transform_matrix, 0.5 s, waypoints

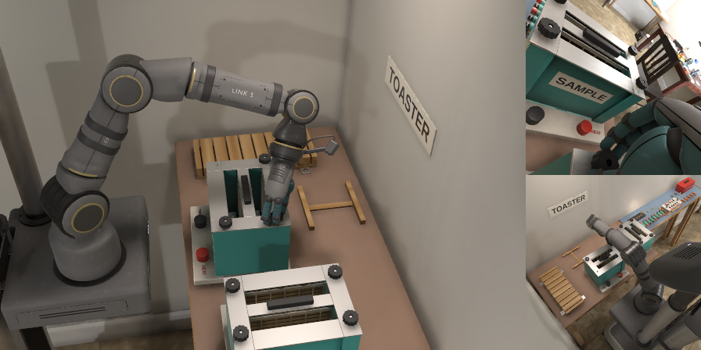R 443 -66 170, -1 1 -100, -57 -82 0, 21, tips 14 21 104, 18 54 105, 3 55 105. Base. Camera 271 -900 1009, 13 75 -65, 99 -16 0
matrix: 0.820 -0.573 -0.012 0.443 -0.573 -0.820 0.014 -0.066 -0.018 -0.004 -1.000 0.170; gripper: 0.021; thumb: 0.014 0.021 0.104; index: 0.018 0.054 0.105; middle: 0.003 0.055 0.105
base: 0.000 0.000 0.000

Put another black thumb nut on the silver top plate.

matrix: 0.881 0.473 -0.010 0.441 0.473 -0.881 -0.003 -0.064 -0.010 -0.002 -1.000 0.172; gripper: 0.034; thumb: 0.013 0.015 0.104; index: 0.018 0.061 0.106; middle: 0.003 0.060 0.105
base: 0.000 -0.001 0.000
